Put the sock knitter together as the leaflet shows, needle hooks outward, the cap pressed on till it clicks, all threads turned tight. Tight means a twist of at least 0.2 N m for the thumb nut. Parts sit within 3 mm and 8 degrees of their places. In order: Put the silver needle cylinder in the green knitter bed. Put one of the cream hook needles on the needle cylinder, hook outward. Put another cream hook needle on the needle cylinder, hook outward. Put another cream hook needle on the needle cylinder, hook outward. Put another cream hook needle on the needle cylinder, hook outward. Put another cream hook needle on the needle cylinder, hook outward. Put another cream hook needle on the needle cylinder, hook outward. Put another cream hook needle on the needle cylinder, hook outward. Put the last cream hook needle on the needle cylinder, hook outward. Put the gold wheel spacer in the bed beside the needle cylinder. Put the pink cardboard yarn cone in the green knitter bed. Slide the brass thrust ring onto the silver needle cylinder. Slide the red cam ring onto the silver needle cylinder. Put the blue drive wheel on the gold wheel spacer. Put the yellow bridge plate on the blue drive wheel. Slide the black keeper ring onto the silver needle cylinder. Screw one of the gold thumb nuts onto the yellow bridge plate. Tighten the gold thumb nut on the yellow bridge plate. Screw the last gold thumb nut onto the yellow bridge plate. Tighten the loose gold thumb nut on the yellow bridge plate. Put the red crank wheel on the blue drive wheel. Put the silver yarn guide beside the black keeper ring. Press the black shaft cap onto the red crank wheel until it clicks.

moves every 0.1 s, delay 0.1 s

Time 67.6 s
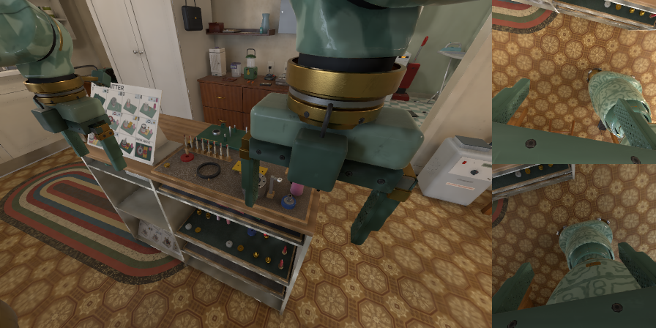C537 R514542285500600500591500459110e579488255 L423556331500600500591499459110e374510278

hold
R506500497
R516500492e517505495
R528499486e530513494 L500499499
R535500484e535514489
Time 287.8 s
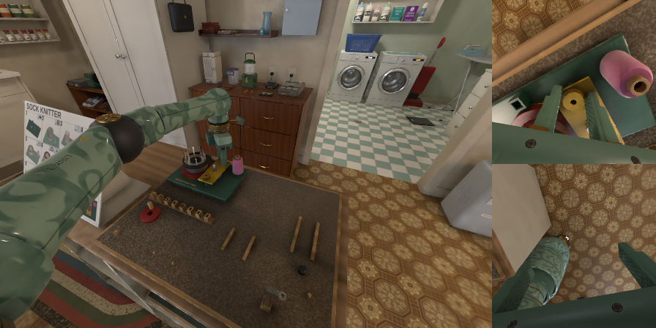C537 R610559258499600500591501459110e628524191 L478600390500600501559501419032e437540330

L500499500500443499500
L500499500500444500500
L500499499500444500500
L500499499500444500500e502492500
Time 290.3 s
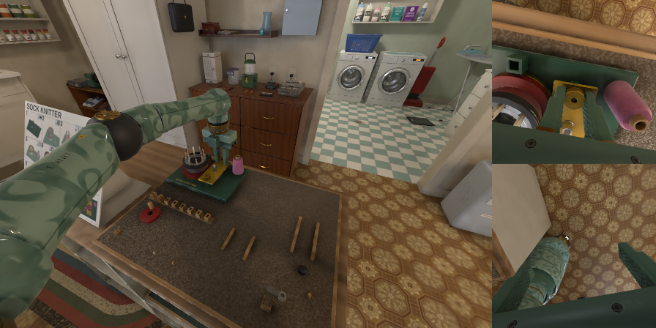C537 R610559258499600500591501459110e628524191 L478601390500600501584500445023e436540330

L501499500500557500500
L501499500500557500500
L501499500500556500500
L501499500500557500500
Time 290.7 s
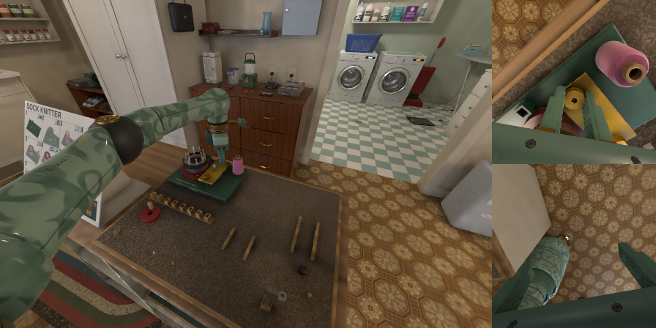C537 R610559258499600500591501459110e628524191 L477600390500600501512500401023e436542330

L501499499500557500500
L501499499500556500500e501502500
L501499499500556500500
L501499499500557500500
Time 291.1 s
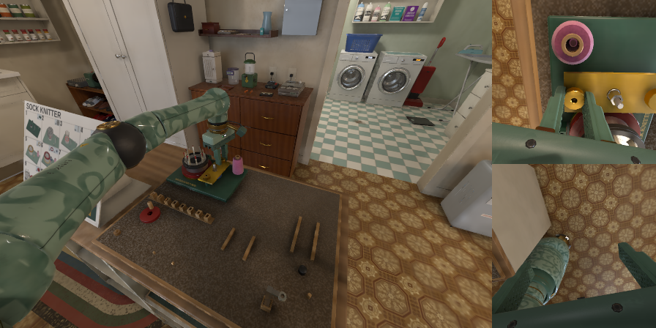C537 R610559258499600500591501459110e628524191 L477600390501600500432501427023e437545330

L501499499500557500500
L501499499500557500500
L501499499500557500500
L501499499500557500500e500501499
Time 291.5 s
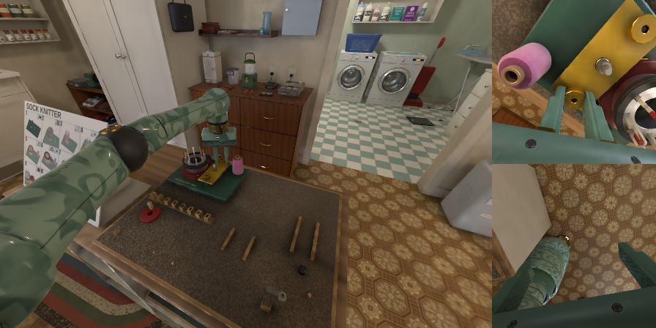C537 R610559258499600500591501459110e628524191 L478600391501600501400501506023e437547330

L500499499500556500500
L500499499500543500500
L500499499500521500500
hold
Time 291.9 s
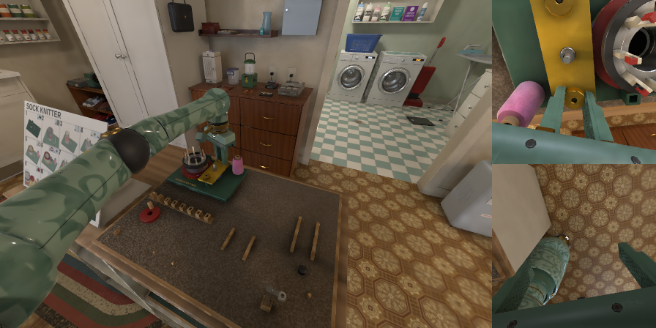C537 R610559258499600500591501459110e628524191 L478600391501600500434500575023e437548330

hold
L500499499500500500510
L500499499500500500509
hold
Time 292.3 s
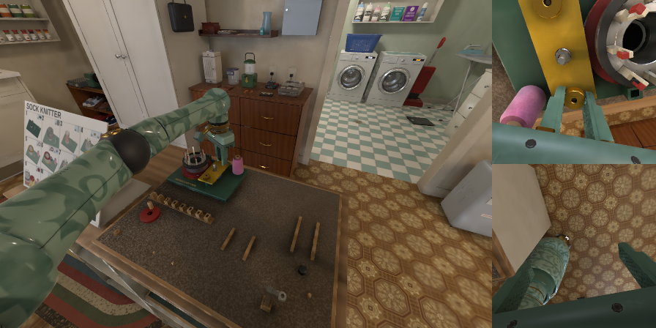C537 R610559258499600500591501459110e628524191 L478600391501600500437500578033e438548330

hold
L499500500500496500500
L499500499500476500500
L500499499500454500500
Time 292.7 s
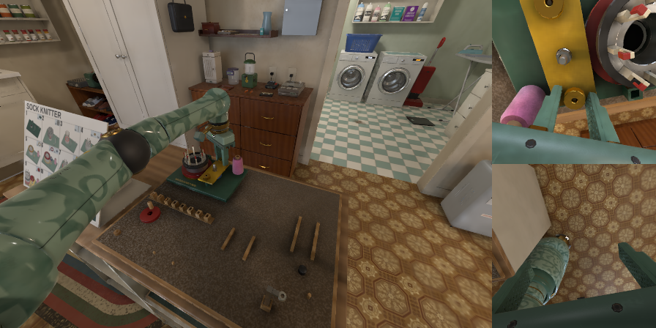C537 R610559258499600500591501459110e628524191 L478600391501600500435500576032e438548330

L500499500500445500500
L500499500500444500500
L500499499500443500500e498493501
L500499499500443500500
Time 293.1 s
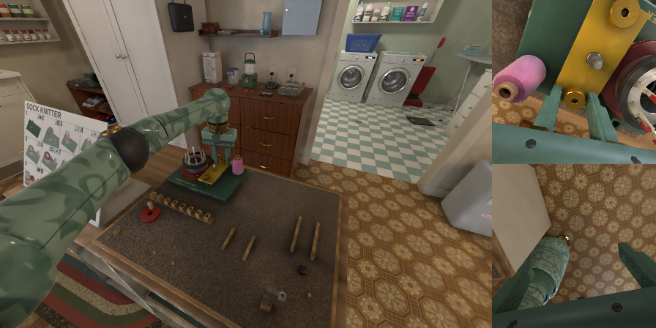C537 R610559258499600500591501459110e628524191 L478600390501600500400501509032e437547330

L499499500500443500500
L499499500500444500500
L499499499500444500500
L500499499500444500500
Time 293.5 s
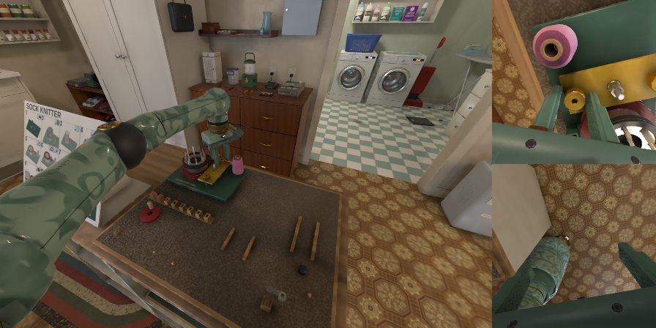C537 R610559258499600500591501459110e628524191 L478600390501600501429501430032e437545330

L500499500500443500500e501492500
L500499500500443500500
L500499499500444500500
L500500499500444500500
